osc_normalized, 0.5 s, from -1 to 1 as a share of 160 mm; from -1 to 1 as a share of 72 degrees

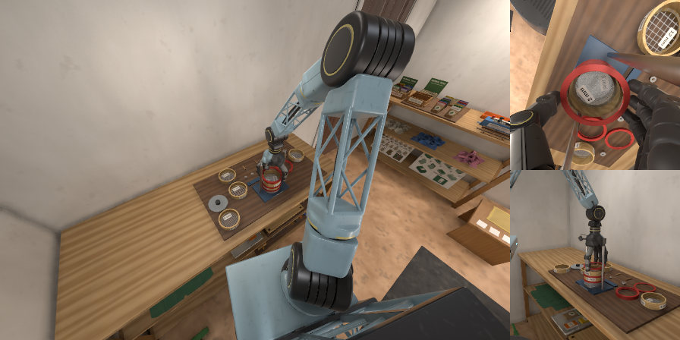R 596 -101 145, 0 0 -100, 72 69 0, 117, tips 0 -71 176, 30 64 179, 0 69 178, -30 62 179. Head -17 48. Camera 15 180 885, 64 -20 -74, -29 -96 0

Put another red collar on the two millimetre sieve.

[-0.007, -0.002, -0.090, 0.000, 0.000, 0.000, -0.35, 0.000, 0.000, 0.000, 0.000, 0.000, 0.000, 0.000, 0.000, 0.000, 0.000, 0.000, 0.000, 0.000, 0.000]
